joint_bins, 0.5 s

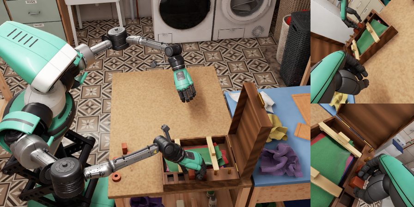R joints 116 37 -108 80 84 -49 32, 678 -135 92, 1 0 -100, 95 30 1, 26, tips 16 26 125, 21 67 125, 4 68 126, -13 68 122, -27 70 109. L joints 103 58 -82 89 110 -61 -51, 608 213 142, 25 2 -97, -29 96 -6, 4, tips 15 -38 125, 21 -56 125, 4 -56 125, -12 -57 121, -27 -59 109. Torso joints 178. Base. Camera 716 -871 1171, -16 70 -70, 98 18 -4

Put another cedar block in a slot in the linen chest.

136 134 131 142 125 118 139 101 127 123 128 128 132 128 128 133 128 128 133 127 128 133 128 128 128 128 128 128 128 128 10 128 128 128 128 128 128 128 128 128 128 128 128 128 128 128 128 128 128 128
